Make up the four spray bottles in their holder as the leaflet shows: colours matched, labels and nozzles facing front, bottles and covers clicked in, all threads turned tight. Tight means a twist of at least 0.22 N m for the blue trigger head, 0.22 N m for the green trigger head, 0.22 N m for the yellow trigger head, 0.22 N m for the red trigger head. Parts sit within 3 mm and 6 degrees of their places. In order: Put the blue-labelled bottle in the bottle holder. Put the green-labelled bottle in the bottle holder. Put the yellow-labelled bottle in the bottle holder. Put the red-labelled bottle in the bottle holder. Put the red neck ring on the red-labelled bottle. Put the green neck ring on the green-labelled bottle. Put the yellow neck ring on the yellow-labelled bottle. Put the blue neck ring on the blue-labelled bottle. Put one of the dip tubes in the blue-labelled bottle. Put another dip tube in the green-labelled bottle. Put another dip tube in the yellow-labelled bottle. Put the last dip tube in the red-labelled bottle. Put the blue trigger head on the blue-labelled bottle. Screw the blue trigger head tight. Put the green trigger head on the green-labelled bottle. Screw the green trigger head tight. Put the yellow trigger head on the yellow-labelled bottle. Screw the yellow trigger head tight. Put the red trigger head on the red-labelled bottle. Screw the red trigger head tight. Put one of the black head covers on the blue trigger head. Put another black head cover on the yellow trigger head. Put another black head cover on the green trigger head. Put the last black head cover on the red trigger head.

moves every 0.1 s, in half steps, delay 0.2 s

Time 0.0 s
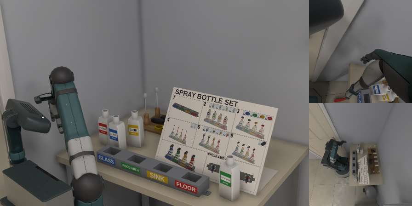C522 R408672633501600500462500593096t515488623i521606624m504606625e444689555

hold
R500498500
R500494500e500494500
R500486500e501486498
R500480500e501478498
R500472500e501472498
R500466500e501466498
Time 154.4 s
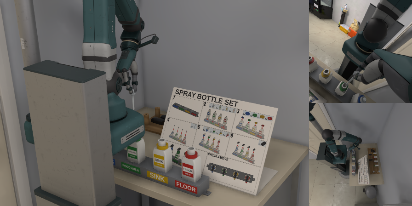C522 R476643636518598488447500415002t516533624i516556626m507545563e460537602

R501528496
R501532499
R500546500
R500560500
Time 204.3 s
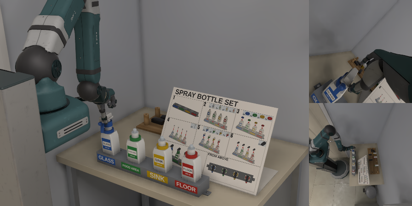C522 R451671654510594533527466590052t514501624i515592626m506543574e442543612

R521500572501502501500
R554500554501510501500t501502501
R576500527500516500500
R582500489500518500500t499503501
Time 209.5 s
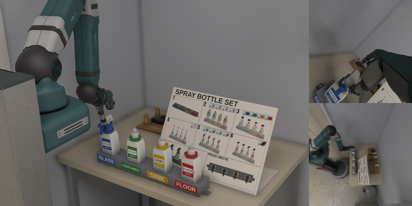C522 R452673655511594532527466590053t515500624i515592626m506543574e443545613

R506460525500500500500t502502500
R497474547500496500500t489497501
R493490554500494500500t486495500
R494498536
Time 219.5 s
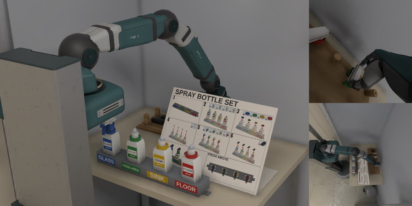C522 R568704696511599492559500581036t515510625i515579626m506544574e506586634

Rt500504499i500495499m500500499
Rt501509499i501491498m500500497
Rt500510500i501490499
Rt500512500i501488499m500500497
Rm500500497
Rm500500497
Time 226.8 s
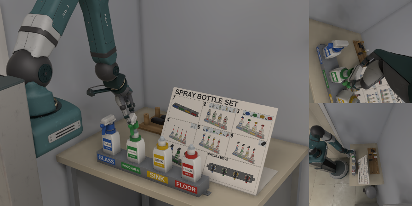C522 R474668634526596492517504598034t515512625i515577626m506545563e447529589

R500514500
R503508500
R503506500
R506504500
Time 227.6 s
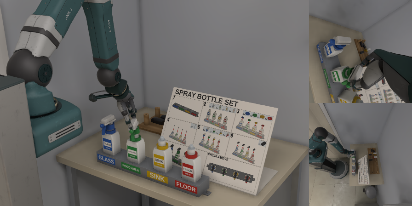C522 R475672634526596491518504598034t515512625i515577626m506545563e450534593

R501504499
hold
hold
hold
Rt501505499i501494499
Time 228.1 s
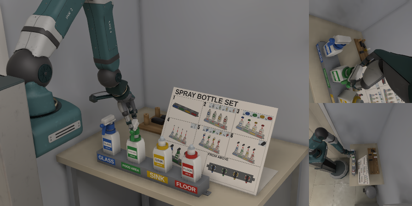C522 R475673634526596491518504598034t515512625i515577626m506545563e450534593

Rt501500500i500499500
Rt500498500i500502500
Rt500496500i500505500
Rt500492500i500511500m500499503
R501502499t500494500i500511500m500499507
Rt500498500m500498507
Ri500501500m500499507
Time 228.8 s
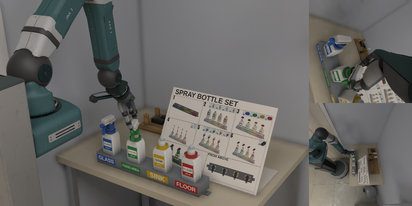C522 R475673634526596491518504598044t515506624i515585626m506544564e450534593

R504494498511510503500t500497500i500503500m500500505
R511486494530528506500m500501504
R529482486544544509500
R553484479551550510500
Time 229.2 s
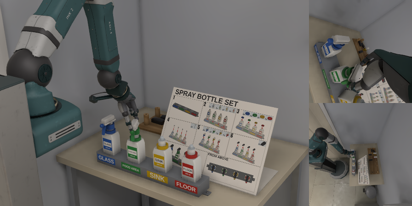C522 R476673634525597495523499597048t515503624i515591626m506543573e451534593

R563492488547546509500
R560502510538534506500
R532508516524518504500
R492508503510504501500
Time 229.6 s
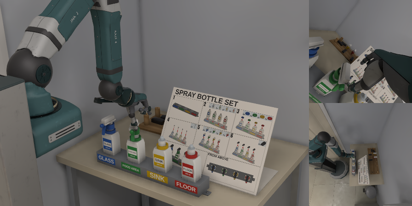C522 R486670633521596520554471579051t514502624i515592626m506544574e458538592

R456504497503494500500
R429502502501486499500
R424502525500480500500t501499500
R435502554500480500500t502499500
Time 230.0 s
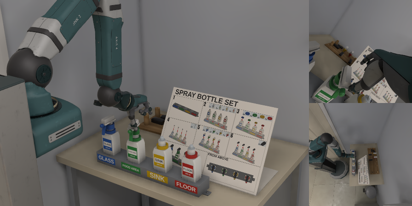C522 R482671634520594528555466576051t514502624i515592626m506544574e460543595

R464500573500484500500
R498500578500490500500
R533500567500500500500t502501500
R562500545501508501500
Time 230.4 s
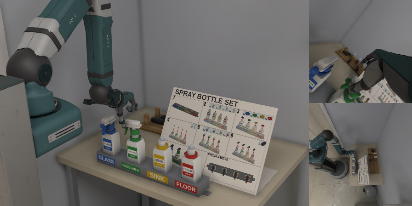C522 R472671646517594530545466583053t515500624i515592626m506544574e452543600

R578500513501514501500t501502500
R580500477500518500500
R562500446500518500500t499502500
R535500423500516500500t498501500
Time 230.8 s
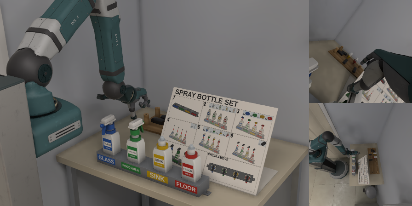C522 R485672653518594529551466579053t518500624i515592626m506544574e455545600

R501502421t497500500
R464502430t497499500
R435502455500492497500t497498500
R419502489500484497500
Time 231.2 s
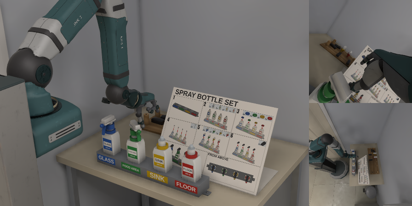C522 R490672638520594527558466574050t516503625i515592626m506544574e461544595

R421504525500480500500
R436502556499480501500t501498500
R467502573499484501500t502498500
R499500579t503499500
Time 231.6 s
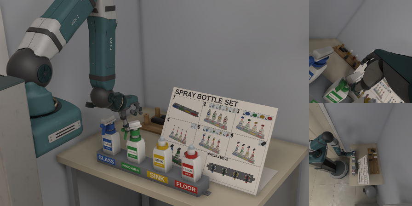C522 R475672638518594529549466580051t513502624i515592626m506544574e456544599

R534500566501500501500
R563500544503508500500t502501500
R578500511501514501500t501502500
R580500474500518500500t500503500
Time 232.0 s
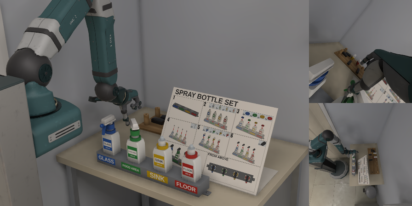C522 R477672652517594529546466582054t515498624i515592626m506544574e452545601

R562500443500518500500t499503500
R532500423500516500500
R496502422t497500500
R463502432
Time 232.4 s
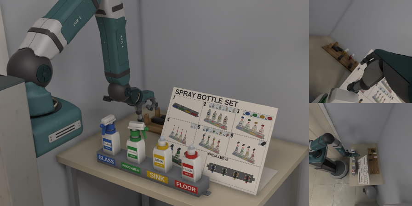C522 R491672646520594528556466576050t517503624i515592626m506544574e459545597

R435502458500492497500
R421502491500484497500t499498500
R423502526500480500500t500497500
R438502557499480501500t501497500
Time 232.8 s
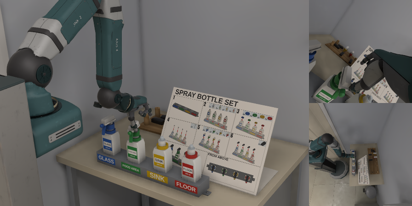C522 R482672634520594528555465576050t514503624i515592626m506544574e460544596

R467502573500484500500
R502500579501492501500t503499500
R537500565501502501500t503501500
R565500542500508500500
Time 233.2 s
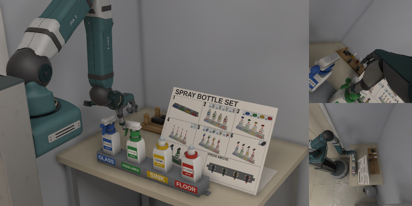C522 R472673646517594530545466583054t513499624i515592626m506544574e453545601

R578500508500514500500t501503500
R578500472500518500500
R559500443500518500500t499503500
R532500423500516500500t498501500
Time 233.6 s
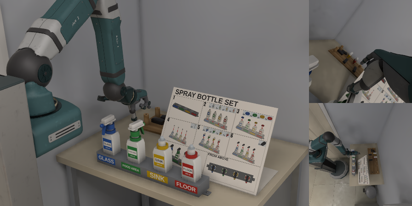C522 R486673652518594529551466579053t518500624i515592626m506544574e456546601

R501502424501510499500t497500500
R474502437t497499500
R459504459499498499500t497498500
R458502480499494499500
